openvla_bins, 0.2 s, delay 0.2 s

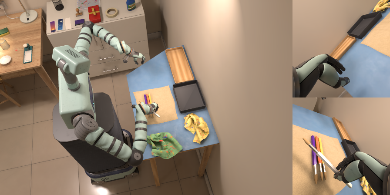R 47 91 1752, 9 51 85, 69 -65 32, 7, tips 13 29 105, 18 48 105, 4 48 105. L -45 -246 1899, 9 52 85, -98 21 -2, 19, tips 12 -23 104, 17 -55 106, 3 -55 105. Base. Camera 1616, -9 -52 -85

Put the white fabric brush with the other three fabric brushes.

124 123 134 130 139 147 0 128 128 128 128 128 128 128 128 128 128 128 128 128 128 128 62 128 128 128 128 128 128 128 128 128 128 128 128
